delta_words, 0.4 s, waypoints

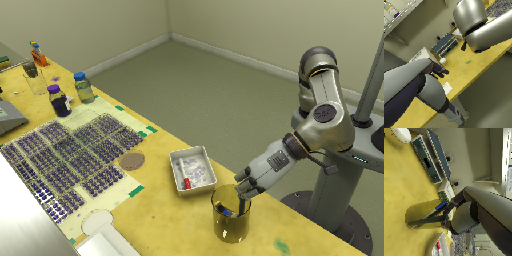R 80 581 452, -50 82 28, -68 -17 -71, 0, tips 16 38 136, 24 64 137, 6 35 94, -11 28 80. L 438 491 416, 0 100 0, 81 0 58, 106, tips 17 12 136, 28 -115 137, 6 -116 138, -18 -116 134. Camera 723, -5 64 77, 100 8 0

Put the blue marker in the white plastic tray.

R up 3 tipaway 0t501506499i500496499m500497493r500499493 L right 0
